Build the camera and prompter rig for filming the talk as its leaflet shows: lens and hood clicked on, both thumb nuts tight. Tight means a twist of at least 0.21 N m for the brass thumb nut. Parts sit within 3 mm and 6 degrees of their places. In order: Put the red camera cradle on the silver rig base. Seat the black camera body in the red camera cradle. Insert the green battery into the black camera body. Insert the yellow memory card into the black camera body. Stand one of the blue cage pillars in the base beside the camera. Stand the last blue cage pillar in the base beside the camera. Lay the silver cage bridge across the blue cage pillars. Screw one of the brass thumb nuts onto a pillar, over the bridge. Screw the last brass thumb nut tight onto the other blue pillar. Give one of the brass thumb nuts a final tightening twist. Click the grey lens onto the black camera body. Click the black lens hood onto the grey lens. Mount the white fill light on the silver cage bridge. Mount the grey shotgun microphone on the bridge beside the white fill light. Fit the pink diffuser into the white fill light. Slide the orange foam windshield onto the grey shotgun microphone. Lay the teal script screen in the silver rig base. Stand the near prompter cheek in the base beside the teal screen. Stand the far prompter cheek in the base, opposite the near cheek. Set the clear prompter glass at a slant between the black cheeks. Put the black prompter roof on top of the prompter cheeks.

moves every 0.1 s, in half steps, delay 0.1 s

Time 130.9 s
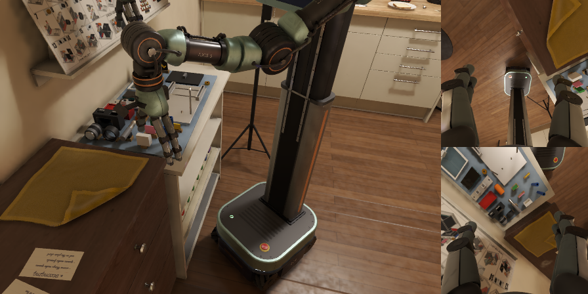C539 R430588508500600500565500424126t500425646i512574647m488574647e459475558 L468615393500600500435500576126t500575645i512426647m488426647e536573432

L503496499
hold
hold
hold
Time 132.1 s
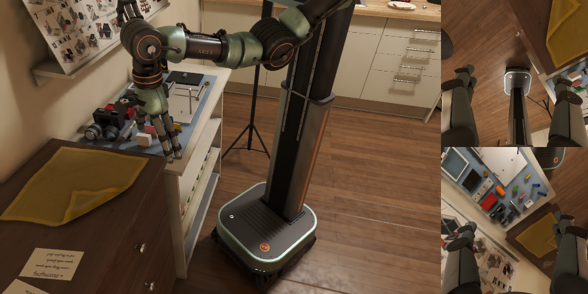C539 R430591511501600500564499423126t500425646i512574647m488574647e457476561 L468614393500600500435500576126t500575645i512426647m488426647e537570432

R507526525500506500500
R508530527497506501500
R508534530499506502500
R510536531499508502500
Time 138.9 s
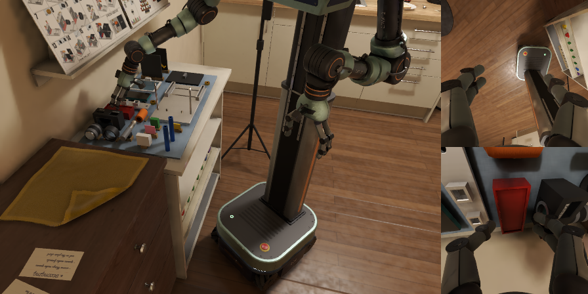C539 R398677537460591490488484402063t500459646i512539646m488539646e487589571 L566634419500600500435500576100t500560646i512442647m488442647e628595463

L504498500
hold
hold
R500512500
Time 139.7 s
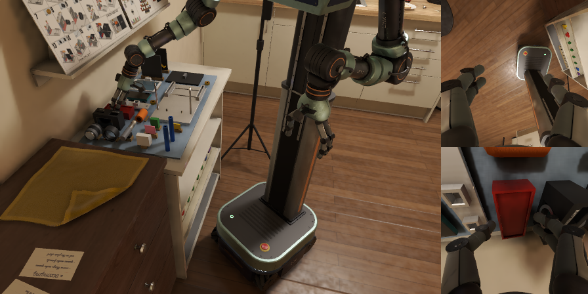C539 R397682537461591489489484402063t500459646i512539646m488539646e485590566 L566633419500600500435500576100t500560646i512442647m488442647e629595463

R498522499t500505500i500495500m500495500
R500510500t500505500i500495500m500495500
Rt500500499i500495500m500495500
Rt500506499
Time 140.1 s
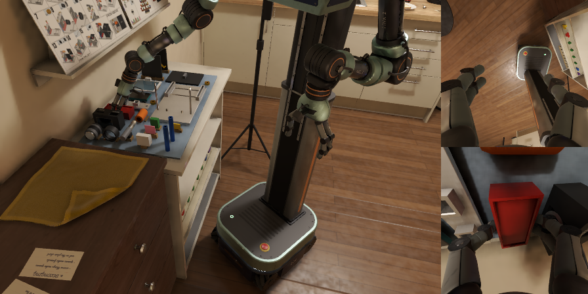C539 R396688537461591489489484402055t500463646i512535647m488535647e483590561 L566633419500600500435500576100t500560646i512442647m488442647e629595463

R502496501t500521495i500486497m500486497
R502490501t500534489i500476494m500476494
R502480501t500537486i500472492m500472492
R500476500t500537485i500471491m500471491
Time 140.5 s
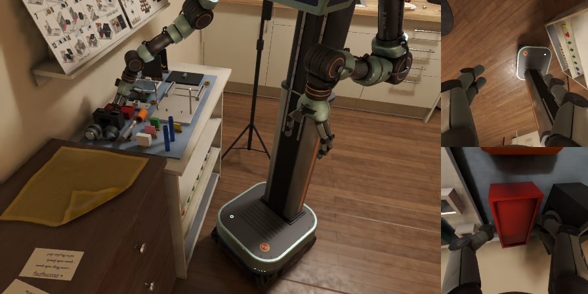C539 R396686537461591490489484402050t500466645i512533646m488533646e484590562 L566633419500600500435500576100t500560646i512442647m488442647e629595463

R503480499
R504486500i500470491m500470491
R503492499t500536486
hold
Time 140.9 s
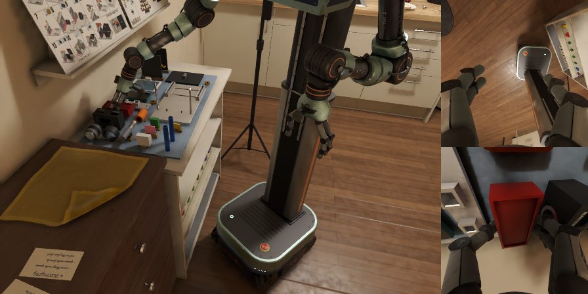C539 R396684537461591490489484402050t500466645i512533646m488533646e484590564 L566633419500600500435500576100t500560646i512442647m488442647e629595463

hold
R514482499
R529466498
R546452496
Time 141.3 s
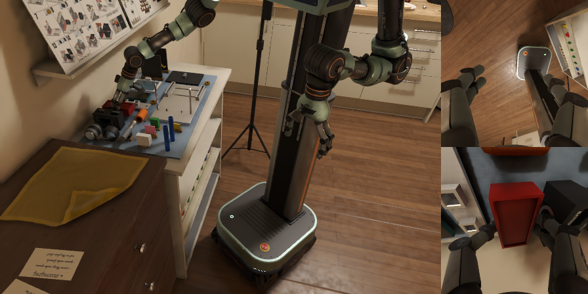C539 R397682537461591490489484402050t500466645i512533646m488533646e485590566 L566634419500600500435500576100t500560646i512442647m488442647e629595463

R559442489
R570436477
R573434468
R575438457
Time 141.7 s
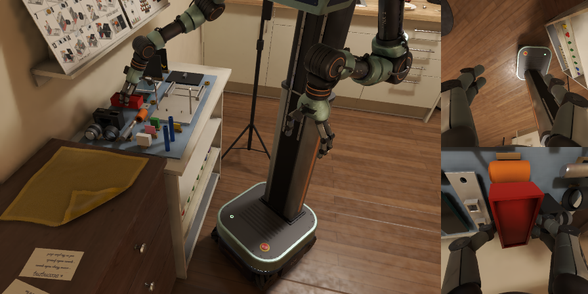C539 R412668533460591490489484402050t500466645i512533646m488533646e496587582 L566633419500600500435500576100t500560646i512442647m488442647e629595463

R576442451
R576448446
R578454443501500498500
R582466445
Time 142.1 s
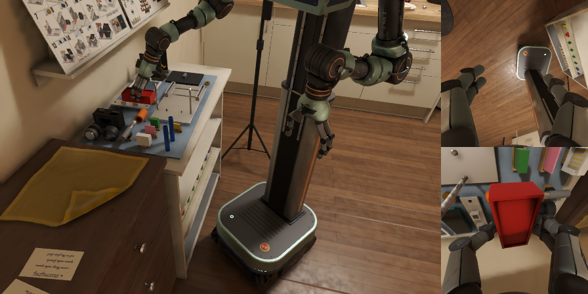C539 R428657522461591490488484402050t500466645i512533646m488533646e506588584 L566633419500600500435500576100t500560646i512442647m488442647e629595463

R585476451
R579496473
R572516499
R563538531
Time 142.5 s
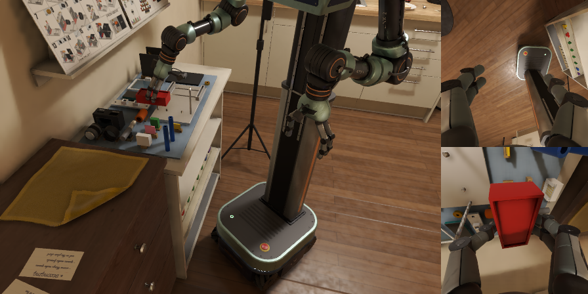C539 R443656515461592490488485402050t500466645i512533646m488533646e517592579 L566634419500600500435500576100t500560646i512442647m488442647e629595463

R553554557
R539564573
R529562576
R525560574501500498500
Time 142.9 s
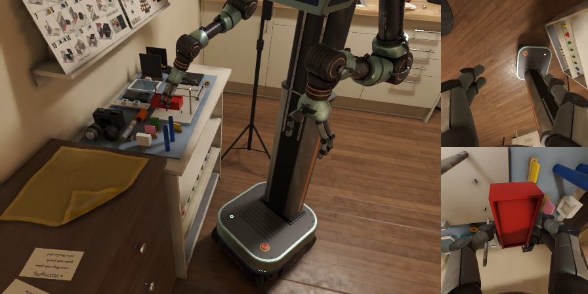C539 R453668528461591490488484402050t500466645i512533646m488533646e527588586 L566633419500600500435500576100t500560646i512442647m488442647e629595463

R519550564
R512538548 L501500498
R507522532
R504508514
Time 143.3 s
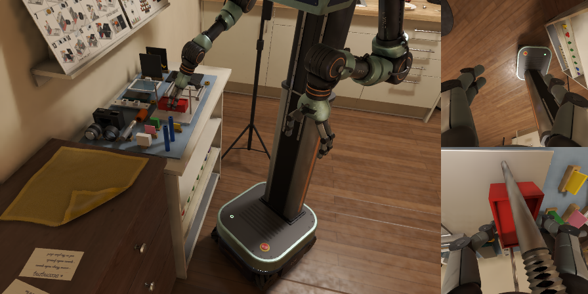C539 R456679541462592490488485402050t500466645i512533646m488533646e527583593 L566633419500600500435500576100t500560646i512442647m488442647e629595463

R503500504
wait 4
R500498500
R498498499
hold
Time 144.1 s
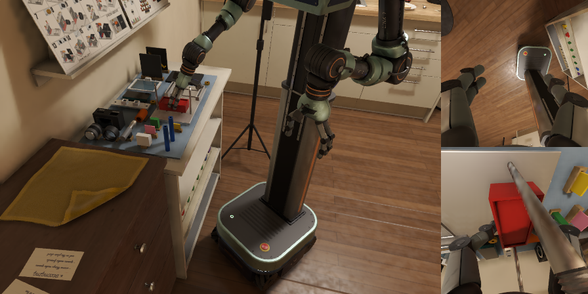C539 R457679541462592491488485402050t500466645i512533646m488533646e527583593 L566633419500600500435500576100t500560646i512442647m488442647e629595463

hold
hold
R502506501
R502512501502502501500
R501514498
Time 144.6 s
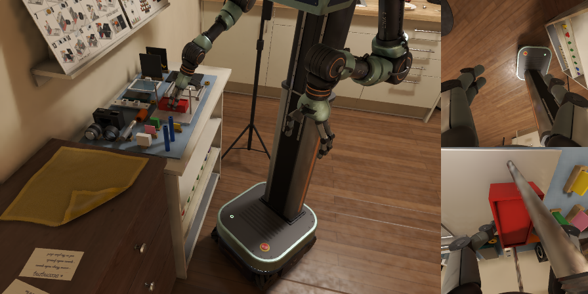C539 R456680541462592491488485402050t500466645i512533646m488533646e527583593 L566633419500600500435500576100t500560646i512442647m488442647e629595463

R501514498
R503514499
R502510501
R502506501
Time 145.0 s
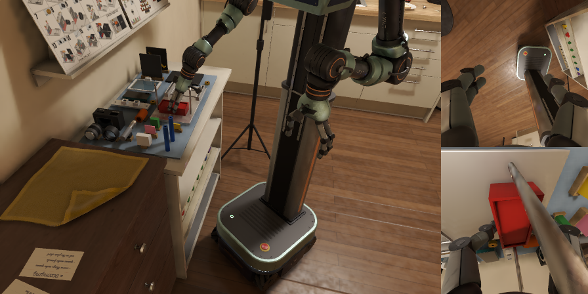C539 R456684541461592492488486402050t500466645i512533646m488533646e528586590 L566633419500600500435500576100t500560646i512442647m488442647e629595463

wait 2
R500500500t500528492i500477494m500477494
R500498500t500510498i500492499m500492499
Rt500499500i500501500m500501500
Rt500498500i500502500m500502500
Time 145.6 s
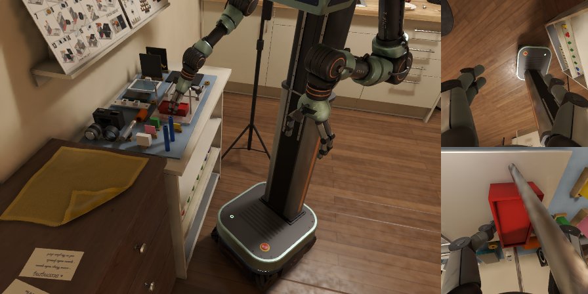C539 R456684541461592491488486402054t500464645i512535647m488535647e528586590 L566634419500600500435500576100t500560646i512442647m488442647e629595463

Rt500497500i500503500m500503500
R501496498t500497500i500504500m500504500
R504480500t500496500i500504500m500504500
R507460499t500501500i500499500m500499500
R501444494t500501500i500498500m500499500
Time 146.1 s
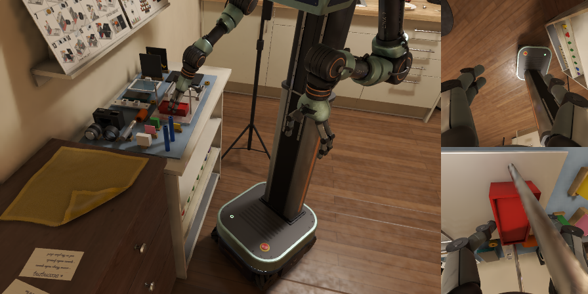C539 R457681541461592492487486402061t500460645i512539647m488538647e528585591 L566634419500600500435500576100t500560646i512442647m488442647e629595463

R488438484i500498500m500498500
R461444464503502499500
R434454447507502499500
R414468438507504499500
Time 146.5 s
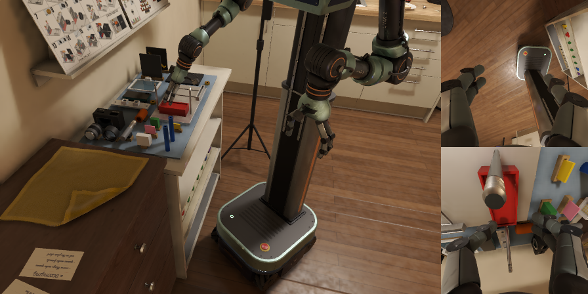C539 R451669536461592493487487402058t500462645i512537647m488537647e524582594 L566633419500600500435500576100t500560646i512442647m488442647e629595463

R409482442508504498500
R403494448510504499500
R402502454510504499500
R397506458507504499500
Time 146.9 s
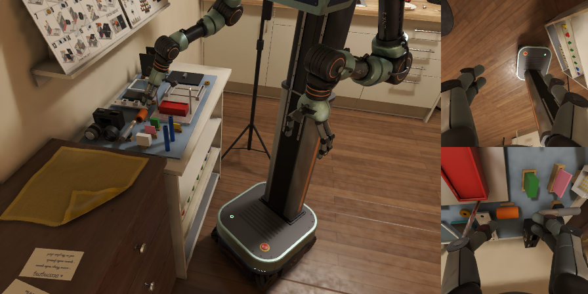C539 R431667524462593500484494402058t500462645i512537647m488537647e512592579 L566634419500600500435500576100t500560646i512442647m488442647e629595463

R398510465507504499500
R405510469507502499500
R413506472504502500500
R436504480
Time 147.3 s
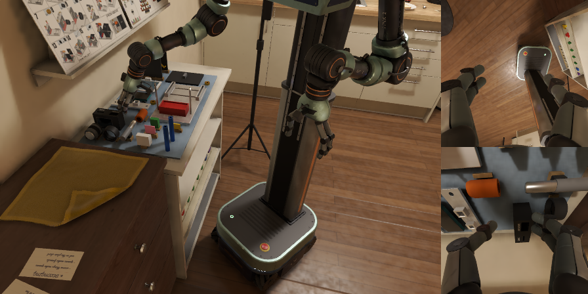C539 R410669517463593506482499402058t500462645i512537647m488537647e497596560 L566634419500600500435500576100t500560646i512442647m488442647e629595463

R460502489502500501500
R483498497
hold
hold
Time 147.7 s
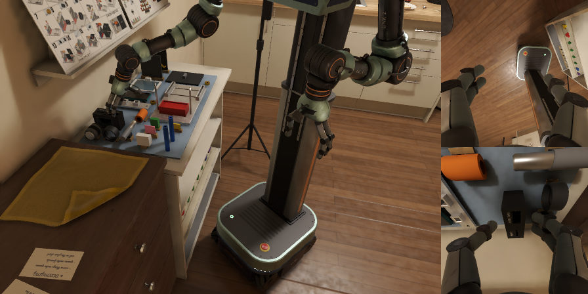C539 R402670515463593507481500402058t500462645i512537647m488537647e489595551 L566634419500600500435500576100t500560646i512442647m488442647e629595463

hold
R500498500
hold
hold
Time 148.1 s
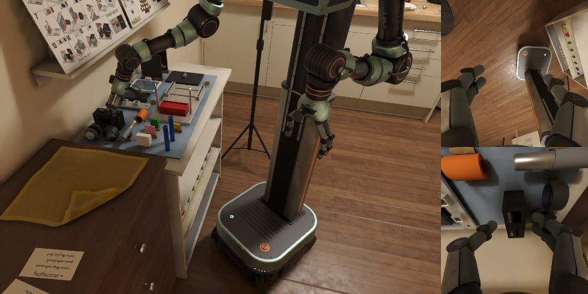C539 R402670515463593507481500402058t500462645i512537647m488537647e489595551 L566634419500600500435500576100t500560646i512442647m488442647e629595463

hold
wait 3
R503498502
hold
hold
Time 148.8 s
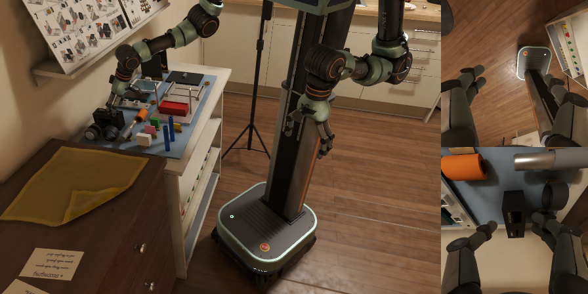C539 R402670515463593507481500402058t500462645i512537647m488537647e489595551 L566634419500600500435500576100t500560646i512442647m488442647e629595463

hold
R499512502
R496526503
R496532500
R496530500t500504500i500496500m500496500
